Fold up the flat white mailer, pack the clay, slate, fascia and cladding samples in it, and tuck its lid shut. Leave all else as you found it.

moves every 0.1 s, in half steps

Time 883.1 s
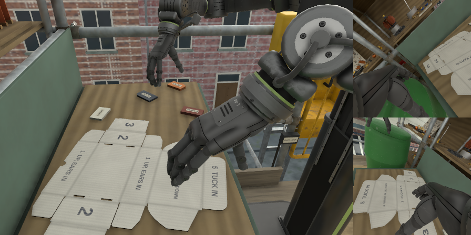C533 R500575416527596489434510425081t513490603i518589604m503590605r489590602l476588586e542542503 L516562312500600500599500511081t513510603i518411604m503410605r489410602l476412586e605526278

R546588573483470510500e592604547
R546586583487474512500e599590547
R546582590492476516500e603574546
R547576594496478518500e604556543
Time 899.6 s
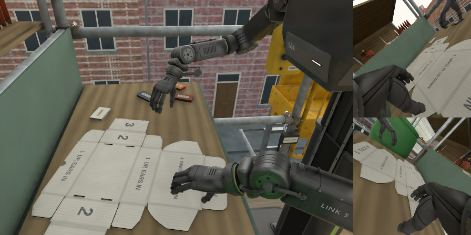C533 R494616437489598484442481420063t513501605i518577605m503577606r489578602l477578590e573573505 L514616346468594512587534465056t513493605i518425606m503424605r490422602l476421590e615583299

R483500361487532514500e504590398 Lm500499500
R483500361487532516500e509594378 Lm500499500
R483500363487530516500
R487500375487528514500
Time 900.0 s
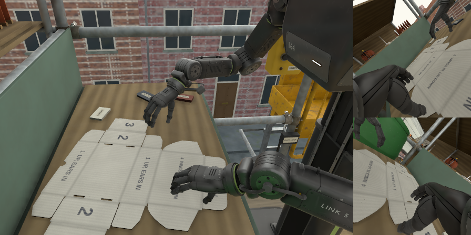C533 R490616414479596480431471433063t513501605i518577605m503577606r489578602l477578590e573587487 L514616346468594512587534466063t513498604i518423605m503423605r490422602l476421590e615583299

R490500394490524510500
R495500430494516506500
hold
hold
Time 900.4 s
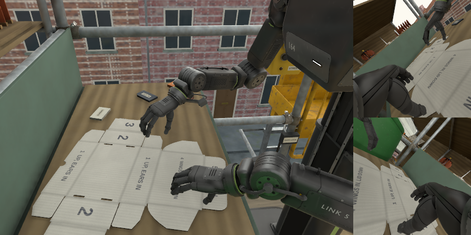C533 R489616403474594479427466441063t513501605i518577605m503577606r489578602l477578590e575595472 L514616345468594512587534466063t513498604i518423605m503423605r490422602l476421590e615583299

R502500498500502502500
hold
R502500500
hold
